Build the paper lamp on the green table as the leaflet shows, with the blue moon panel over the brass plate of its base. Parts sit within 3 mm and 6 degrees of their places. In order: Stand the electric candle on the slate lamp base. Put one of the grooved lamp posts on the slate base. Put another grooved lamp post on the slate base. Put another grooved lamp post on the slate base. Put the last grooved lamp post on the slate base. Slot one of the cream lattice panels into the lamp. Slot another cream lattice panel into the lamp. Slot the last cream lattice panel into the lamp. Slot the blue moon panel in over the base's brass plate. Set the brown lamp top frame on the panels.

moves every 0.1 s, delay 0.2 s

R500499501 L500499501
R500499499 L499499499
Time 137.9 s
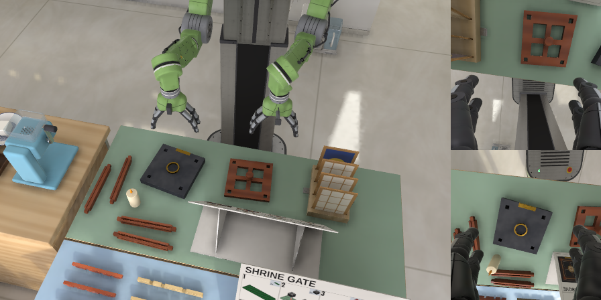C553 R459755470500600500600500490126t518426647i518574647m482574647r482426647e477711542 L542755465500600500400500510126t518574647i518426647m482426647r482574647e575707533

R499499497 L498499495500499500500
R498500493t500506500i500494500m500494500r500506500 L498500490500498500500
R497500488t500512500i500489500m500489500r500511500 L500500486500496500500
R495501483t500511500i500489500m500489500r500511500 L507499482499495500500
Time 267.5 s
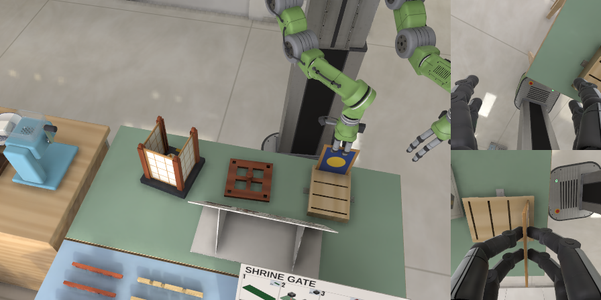C553 R597764451501600500522500598000t518493646i518507646m482507646r482493647e565713521 L669753441500600500403500477126t518574647i518426647m482426647r482574647e657705516

R500486501
R500493501
hold
hold
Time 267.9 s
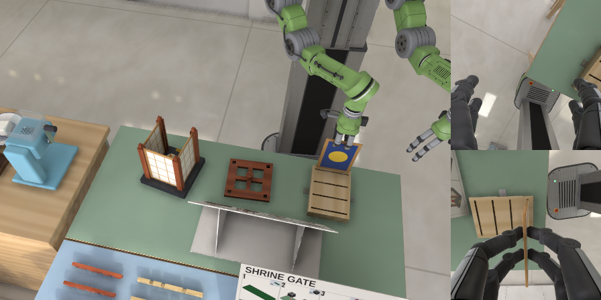C553 R597756451501600500522500598000t518493646i518507646m482507646r482493647e565710520 L669753441500600500403500477126t518574647i518426647m482426647r482574647e657705516

R495498500
R488495499
R478492498
R468488496
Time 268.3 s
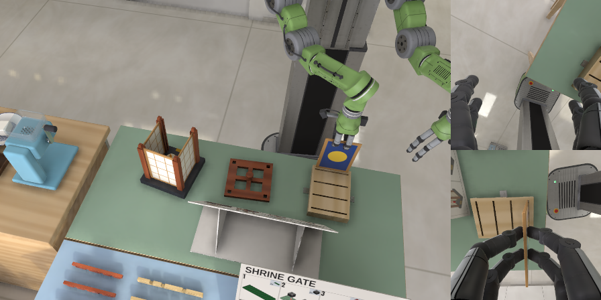C553 R595756450501600500522500598000t518493646i518507646m482507646r482493647e565710520 L669753441500600500403500477126t518574647i518426647m482426647r482574647e657705516

R457484493
R448481491500501501500
R444480491500502501500
R442479490500503501500
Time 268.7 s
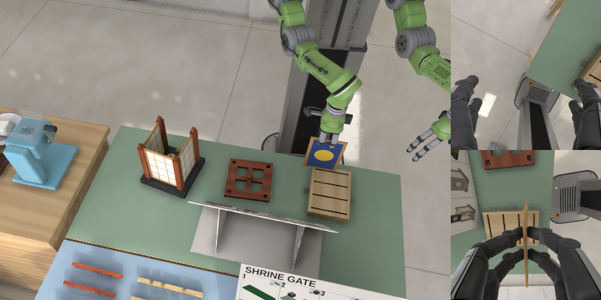C553 R580750448501600499522500598000t518493646i518507646m482507646r482493647e561707521 L669753441500600500403500477126t518574647i518426647m482426647r482574647e657705516

R442479490
R442478490500502501500
R442479491499503501500
R442478492e484489483
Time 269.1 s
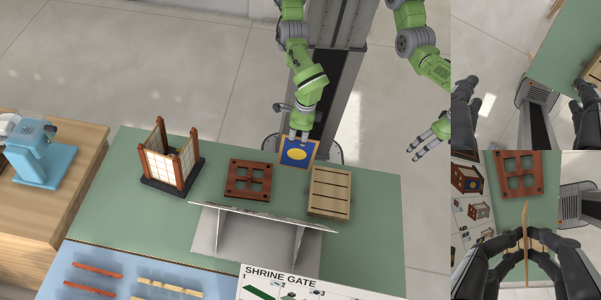C553 R552740442501600500526500597000t518493646i518507646m482507646r482493647e555699517 L669753441500600500403500477126t518574647i518426647m482426647r482574647e657705516

R442477495500502501500e482488483 Le500502499
R443476498500503501500
R443474501499503501500
R444474503499502501500
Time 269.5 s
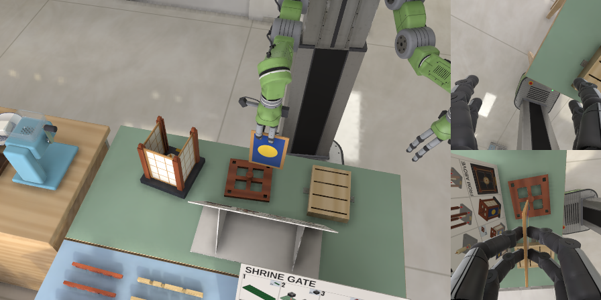C553 R530731439501600499529501596000t518493646i518507646m482507646r482493647e549695511 L669752441500600499403500477126t518574647i518426647m482426647r482574647e657706516

R444474505499502501500
R444473507499502501500
R445473508500502501500
R446474510500503501500
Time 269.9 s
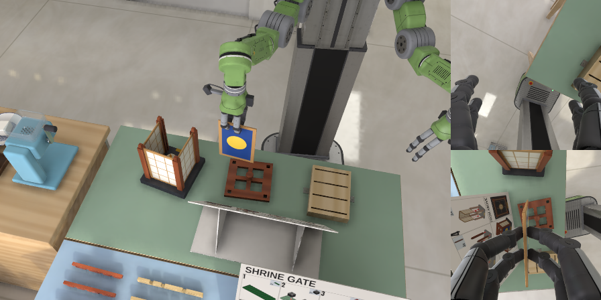C553 R505721440501600498532502595000t518493646i518507646m482507646r482493647e540685506 L669753441500600499403500477126t518574647i518426647m482426647r482574647e657706516

R449479516499503501500
R452483524499502501500
R456487533499502501500
R460491540499502501500
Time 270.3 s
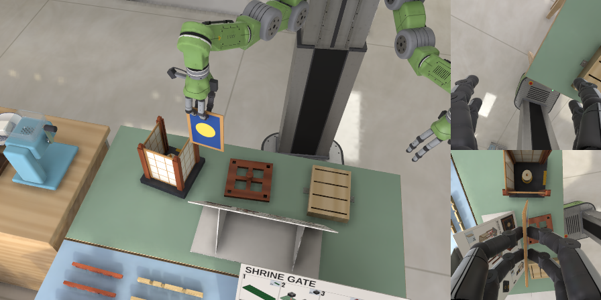C553 R478710447501600497536502593000t518493646i518507646m482507646r482493647e526674504 L669753441500600500403500477126t518574647i518426647m482426647r482574647e657706516

R465496542500502501500
R470501540500502500500t500512494m500481491r500520489
R476504532500502500500
R483506523
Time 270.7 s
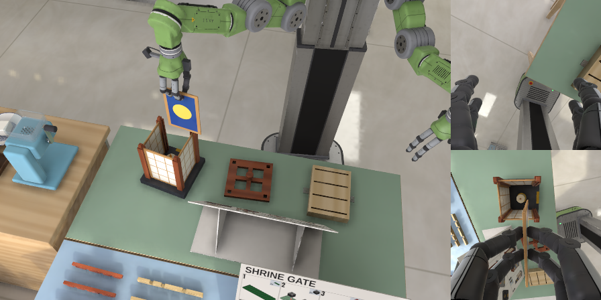C553 R464708462500600497538503592000t518493646i518507646m482507646r482493647e521672509 L669752441500600499403500477126t518574647i518426647m482426647r482574647e657706516

R491505513
R497505506
hold
R502500502
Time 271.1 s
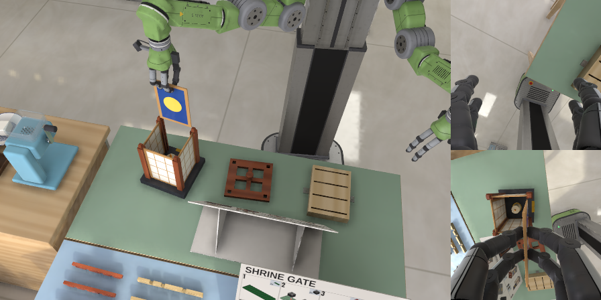C553 R457711471501600496540503592000t518493646i518507646m482508646r482493646e517673513 L669752441500600500403500477126t518574647i518426647m482426647r482574647e657706516

hold
hold
hold
hold
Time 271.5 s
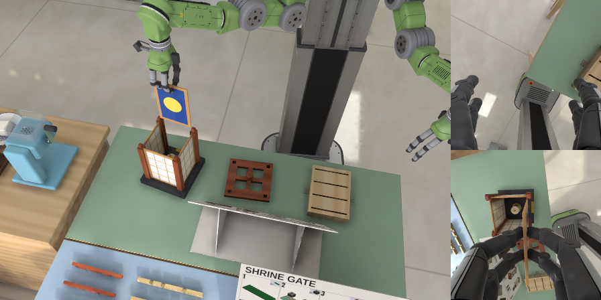C553 R457711471500600497540503592000t518493646i518507646m482508646r482493646e517674514 L669752441500600500403500477126t518574647i518426647m482426647r482574647e657706516

hold
R502499501
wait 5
R501499503
R501499505
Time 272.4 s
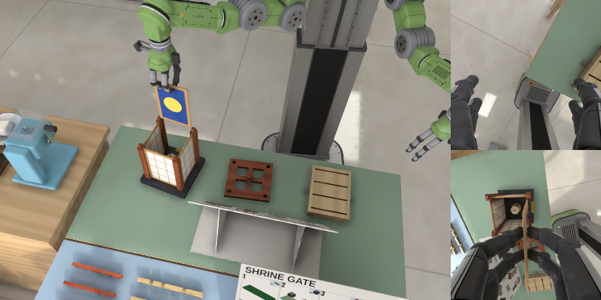C553 R457711471500600497540503592000t518493646i518507646m482508646r482493646e518674514 L669752441500600500403500477126t518574647i518426647m482426647r482574647e657706516

R501500505
R501500504
hold
hold
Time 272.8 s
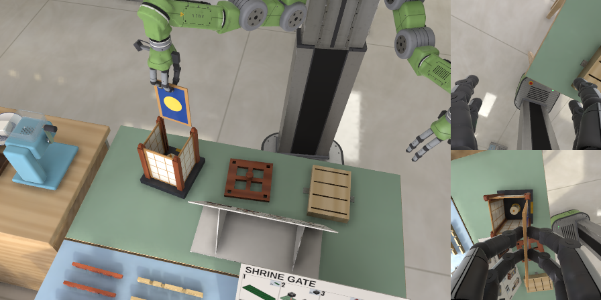C553 R457712472500600497540503592000t518493646i518507646m482508646r482493646e518674514 L669752441500600500403500477126t518574647i518426647m482426647r482574647e657706516

hold
R501500501
R501501501
R501504501
R502507502
R502508502
